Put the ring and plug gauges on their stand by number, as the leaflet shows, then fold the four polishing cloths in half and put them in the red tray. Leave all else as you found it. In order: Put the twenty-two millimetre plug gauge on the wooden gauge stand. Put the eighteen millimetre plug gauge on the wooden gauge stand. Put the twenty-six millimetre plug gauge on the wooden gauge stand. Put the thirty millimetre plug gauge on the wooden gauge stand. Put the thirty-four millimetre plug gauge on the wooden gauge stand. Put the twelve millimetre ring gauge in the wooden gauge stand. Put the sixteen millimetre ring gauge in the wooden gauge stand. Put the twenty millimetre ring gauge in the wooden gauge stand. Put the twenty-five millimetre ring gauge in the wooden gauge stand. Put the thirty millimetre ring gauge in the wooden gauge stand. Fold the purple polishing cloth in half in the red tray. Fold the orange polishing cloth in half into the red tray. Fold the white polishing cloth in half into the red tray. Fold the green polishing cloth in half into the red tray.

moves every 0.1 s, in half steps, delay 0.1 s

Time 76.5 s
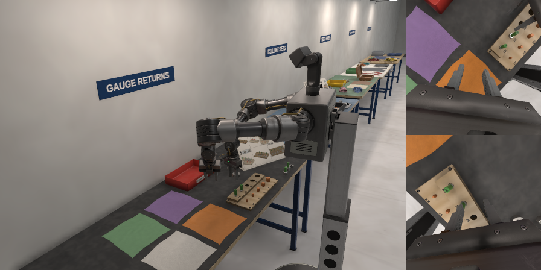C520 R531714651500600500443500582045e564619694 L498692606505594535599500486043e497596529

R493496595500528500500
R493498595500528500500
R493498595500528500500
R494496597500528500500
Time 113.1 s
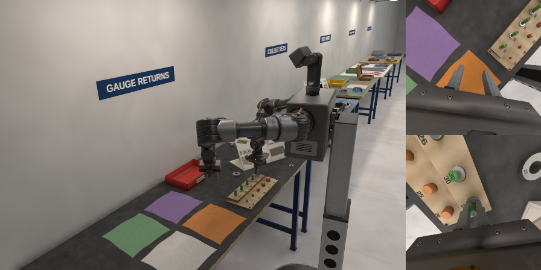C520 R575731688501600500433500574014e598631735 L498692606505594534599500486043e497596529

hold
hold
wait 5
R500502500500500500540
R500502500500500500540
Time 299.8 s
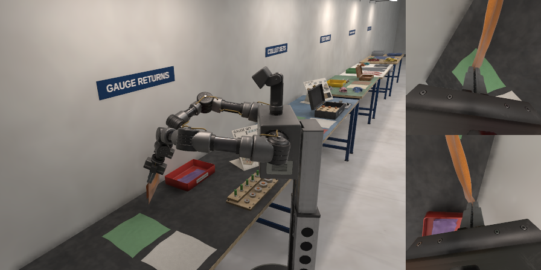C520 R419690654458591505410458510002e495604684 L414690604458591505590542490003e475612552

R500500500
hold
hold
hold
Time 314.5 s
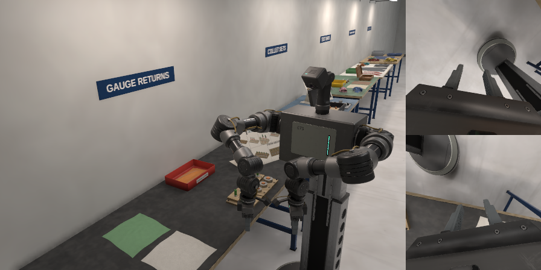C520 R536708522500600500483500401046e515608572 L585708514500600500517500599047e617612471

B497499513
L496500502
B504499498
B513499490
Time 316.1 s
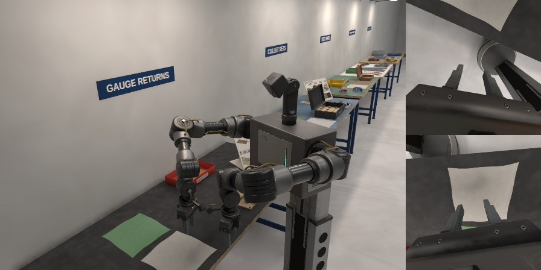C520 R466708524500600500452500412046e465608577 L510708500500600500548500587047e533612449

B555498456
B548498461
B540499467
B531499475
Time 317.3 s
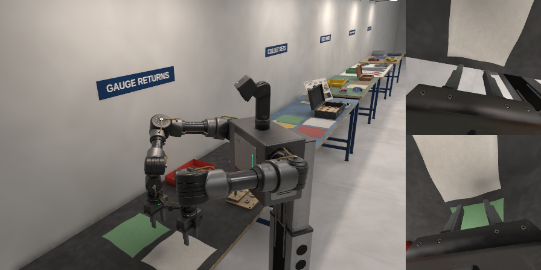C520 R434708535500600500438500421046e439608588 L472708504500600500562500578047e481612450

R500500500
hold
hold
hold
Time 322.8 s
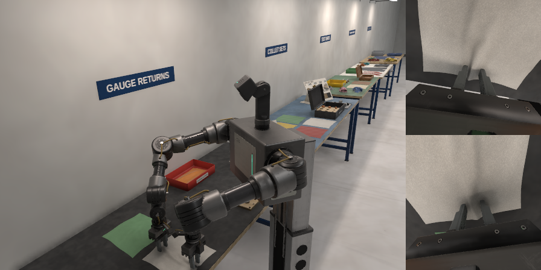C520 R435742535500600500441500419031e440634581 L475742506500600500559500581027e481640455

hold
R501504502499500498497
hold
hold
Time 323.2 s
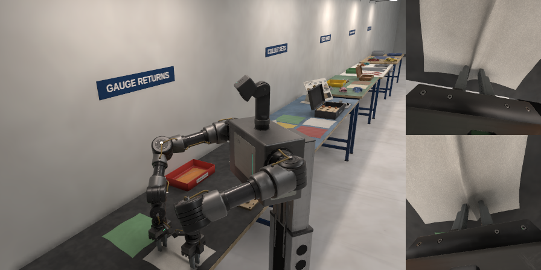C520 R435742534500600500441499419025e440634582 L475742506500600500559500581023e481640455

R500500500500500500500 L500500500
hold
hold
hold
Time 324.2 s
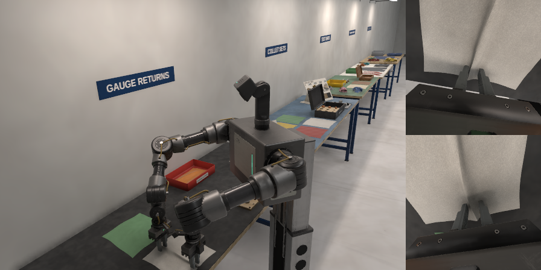C520 R435742535500600499441499419024e440634582 L475742506500600500559500581020e481640455

hold
R500506500500500500493 L500506500500500500496
hold
hold
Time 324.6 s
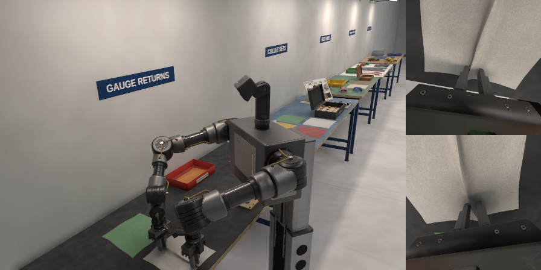C520 R435742534500600500441500419017e440634582 L475742506500600500559500581022e481640455

hold
R501506502500500500497 L499506498500500500496
hold
hold
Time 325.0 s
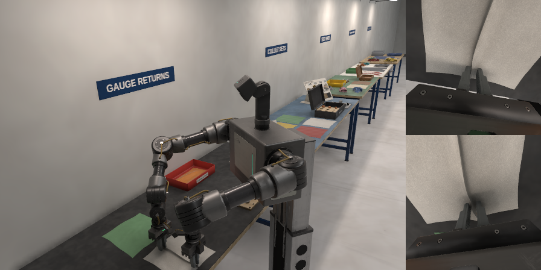C520 R435742534500600500441499419014e440634582 L475742506500600500559500581015e481640455

R500506500502500499496 L499506498500500500496
hold
hold
R498506501500500500497 L500506500500500500497
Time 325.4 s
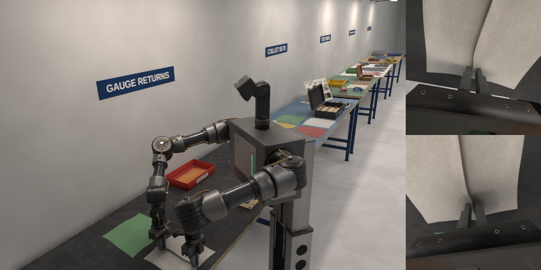C520 R435742534500600500441500419011e440634582 L475742506500600500559500581011e481640455

hold
R501506502500500500497 L500506500500500500497
hold
R497506499500500500505 L501506502502500499504
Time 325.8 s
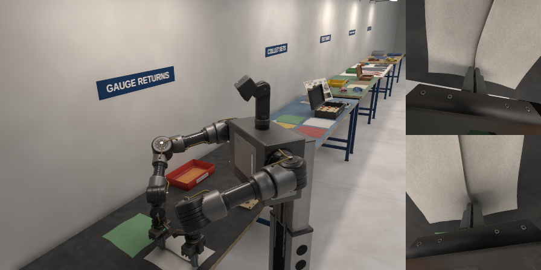C520 R435742535499600500441500419002e440634582 L475742506500600499559501581003e480640455

R497506499500500500497 L501506502502500499497
hold
hold
L501506502500500500504
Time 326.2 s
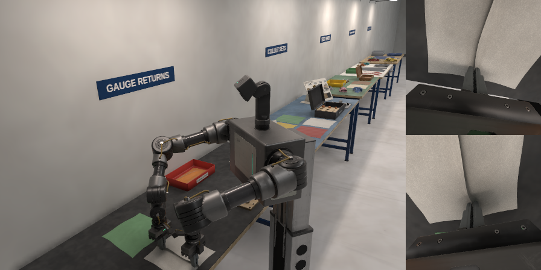C520 R435742535499600500441500419002e440634582 L475742506500600500559500581003e481640455

hold
hold
R500506500500500500504
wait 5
R497498499 L501498502
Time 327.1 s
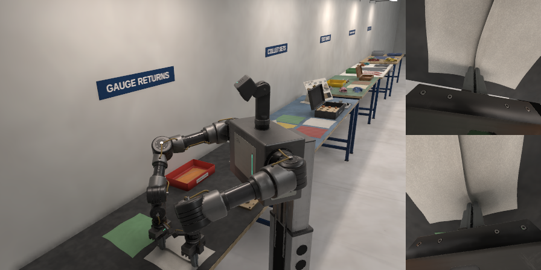C520 R435742535499600500441500419002e440634582 L475742506500600500559501581003e481640455

R497490499 L501490502
R497474499 L498476501
R500460500 L497462499500498500500
R499446498 L499446498
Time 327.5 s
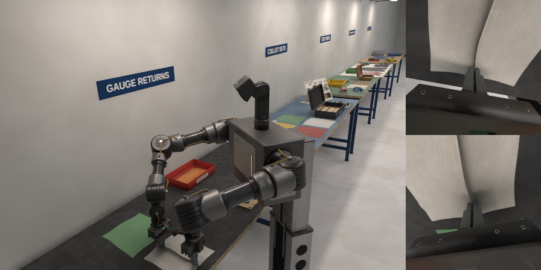C520 R435739534499600500441500419002e440632582 L474739506500600500559500581003e480639454

R497438499 L499436498
R496426497 L496426497e497438490
R497418499e499434507 L495418498e496430493
R496414500 L497414499
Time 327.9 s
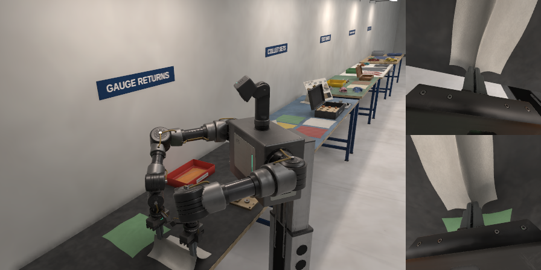C520 R434725534499600500441499419002e438623585 L474725505499600500558500581003e480629452

R495414498 L495414498
R490424498 L489424496498502501500
R480430496498502501500 L477432494496504502500e505438502
R467444496495504503500 L464446491495504503500e504428518
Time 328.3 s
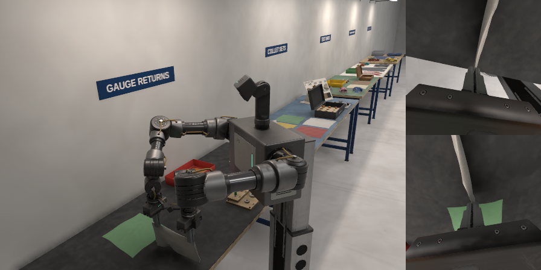C520 R432706533499600499441499420002e439607588 L471706504499600499560502580003e481612451

R456456497492506506500 L451454486491506504500e503430525
R447468497490508507500 L437466486490508507500e502452521
R440476496489510510500 L429476484489510510500e498470528
R435480494487512511500 L423482480487510511500e495482527
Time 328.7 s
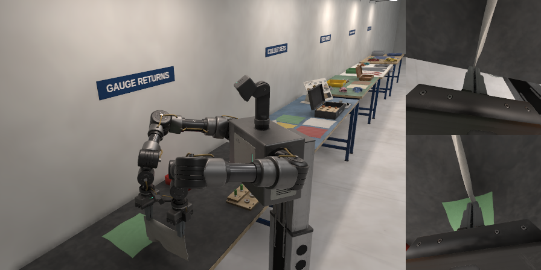C520 R423699533495600494437492423002e439604591 L461699502495600494563508577003e481602455

R434482493487512511500 L420482479487512511500e495486529
R437482494487510511500 L421482481488512512500e495488527
R436484496488510512500 L422482483488510512500e495486531
R436482496488512512500 L424482482487510513500e495490531
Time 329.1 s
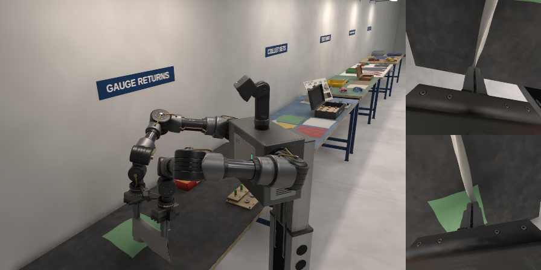C520 R409695532487598486432481429002e439603594 L444695498487598486568519571003e481599460

R435482494488512512500 L422480483488512512500e495494529
R438482493488510512500 L424482482488510512500e495496527
R441484494490510512500 L429484484490510512500e495498527
R451486495492508511500 L439488485492508511500
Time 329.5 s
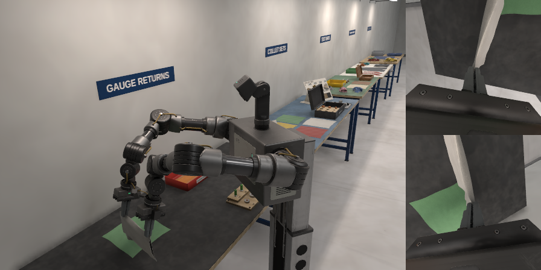C520 R396691531477595480429470436002e438604596 L428691494478595479571530564003e479597467

R461488497493506508500 L453488490494508510500
R474490497495504507500 L467490492495504507500e496508506
R483494497497504504500 L479494495496504504500
R492498497499502503500 L489498496
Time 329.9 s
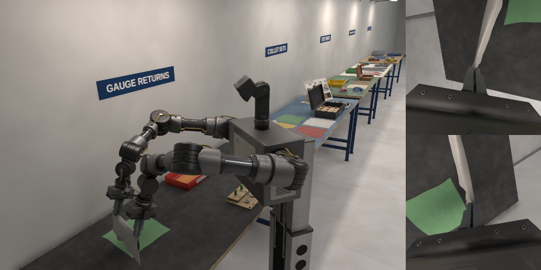C520 R388689530471593477428463441002e438605597 L419689492472593477572537559003e479598470

R497500499
hold
hold
hold
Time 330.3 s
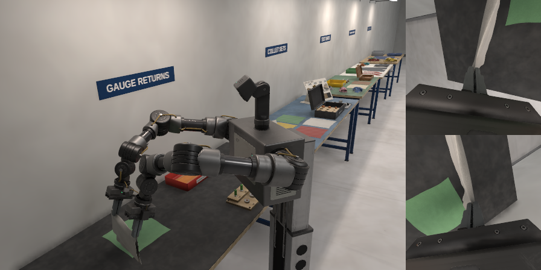C520 R387689530471593477428462441002e438605596 L418689492471593476572538558003e478598471

hold
hold
B500500497
B501500491
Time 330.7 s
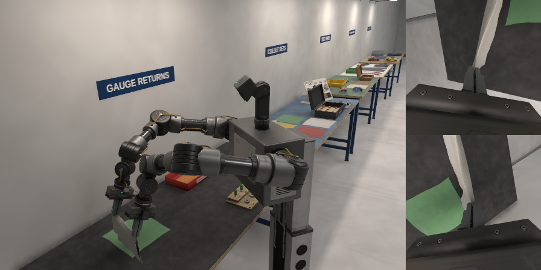C520 R387689530471593477428462441002e438605596 L418689492471593476572538558003e478598471

L501500502 B502500482
B503500473
R498500505 L498500505500500500500 B504500466
B505500459
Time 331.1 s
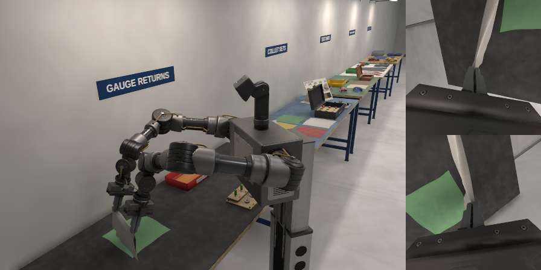C520 R386689540469593479425463446002e439605602 L414689500470593478575537554003e474598475

B506500451
R501500502 L501500502 B507500444
B507500438
B508500433
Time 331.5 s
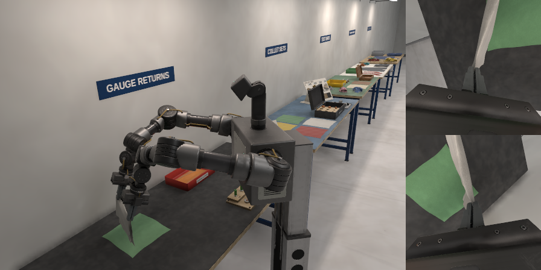C520 R383689566466593483418462457002e445605619 L406689523467593483582537542003e462598487

R502500504 B508499428
L501498502 B509499424
R501498502500502500500 L501498502 B509499421
B510499417
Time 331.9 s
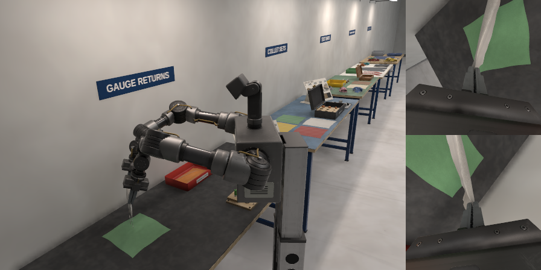C520 R387689605464593491411462476002e458605642 L399689557464593490590537524003e447599510

B510499414
R503500501 L501500502 B510499413
B510499414
B510499415
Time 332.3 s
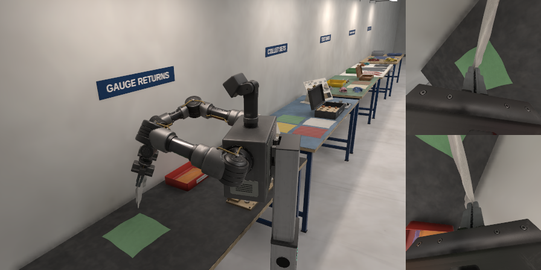C520 R401689647463593500407463499002e479605665 L402689598463593500593537501003e437599540

B510499416
B510499416
B510499419
B509499423
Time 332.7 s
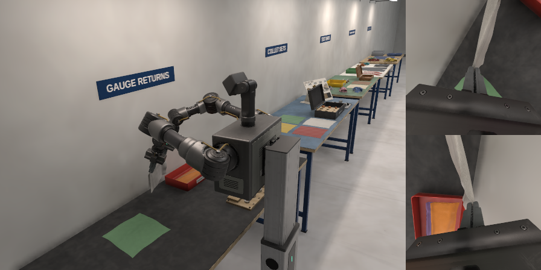C520 R425689683464593509410463522002e505605682 L414689636464593509590537478003e433599572

B509499427
L501498497 B508499433
B507499438
R498498496 B506500445
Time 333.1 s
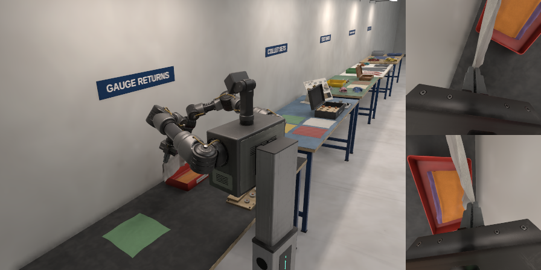C520 R452689710466593517417463540002e531605692 L431689665466593516584537460003e437599599

L498498496 B506500451
B505500457
R497500499 B504500464
L499500498 B503500472
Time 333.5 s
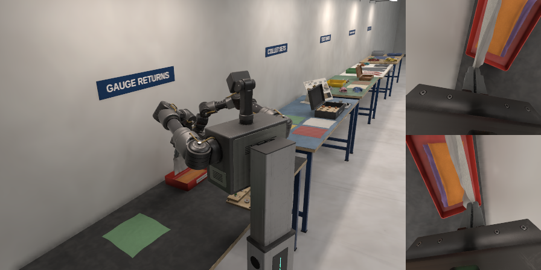C520 R473689723469593521423462552002e550605695 L446689682469593521577537449003e442598617

B502500481
L498500496 B501500489
R496498497 L496500496
hold
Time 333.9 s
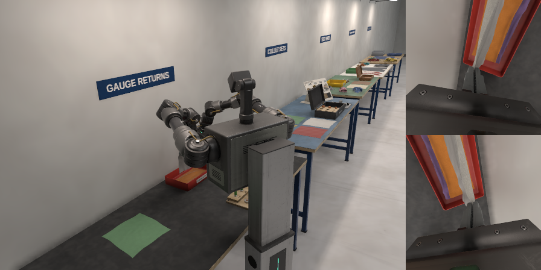C520 R481689727470593523426462555002e557605695 L451689688470593522574538445003e446598624

L499500498
hold
hold
hold
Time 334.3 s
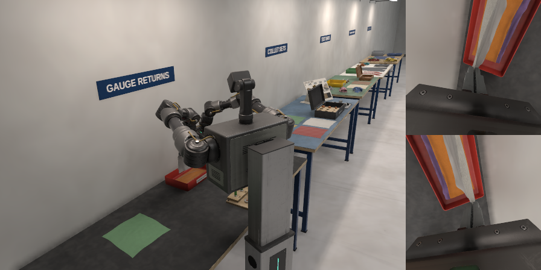C520 R480689727470593523426463555002e557605695 L451689687470593522575537445003e445598624

hold
hold
hold
hold
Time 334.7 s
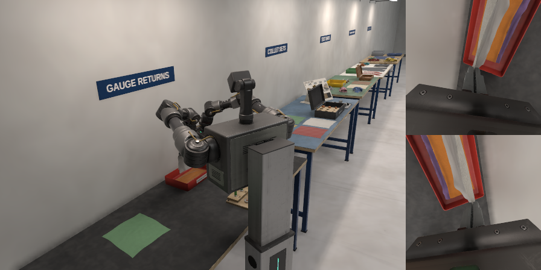C520 R480689727470593523426463555002e557605695 L451689687470593522575537445003e445598624

hold
hold
hold
hold
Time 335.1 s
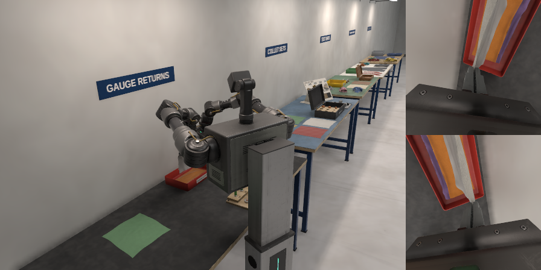C520 R480689727470593523426462555002e557605695 L451689687470593522575538445003e445598624

hold
hold
hold
hold
